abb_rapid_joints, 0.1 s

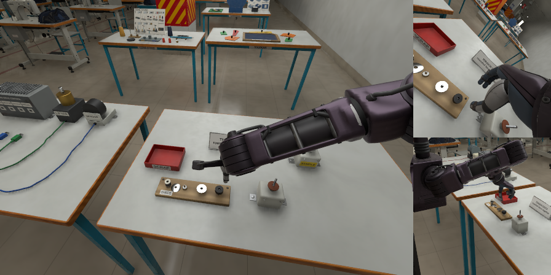R joints 113 23 -122 124 56 -68 111, 461 -19 126, 0 0 -100, 100 0 0, 40, tips 12 13 104, 20 65 105, 5 65 105, -9 34 55, -18 32 50. Torso joints 637. Base. Camera 135 6 545, 74 7 -67, 9 -100 0
MoveAbsJ [113.1,23.3,-121.7,123.8,56.4,-68.2,110.7], vmax, fine, tool0;
g_MoveTo 39.6;
Set_thumb [12.4,13.1,104.4];
Set_index [20.3,65.2,105.3];
Set_middle [5.0,65.4,105.2];
Set_ring [-8.6,33.8,55.5];
Set_little [-18.3,32.4,49.9];
Set_torso [637.3];
Set_base [0.0,0.0,0.0];

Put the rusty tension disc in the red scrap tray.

MoveAbsJ [118.4,33.9,-124.1,128.4,57.9,-65.6,103.8], vmax, fine, tool0;
g_MoveTo 39.9;
Set_thumb [12.5,12.8,104.4];
Set_index [20.3,65.0,105.3];
Set_middle [5.0,65.2,105.3];
Set_ring [-8.6,33.7,55.5];
Set_little [-18.1,32.5,49.9];
Set_base [-0.1,0.0,0.0];
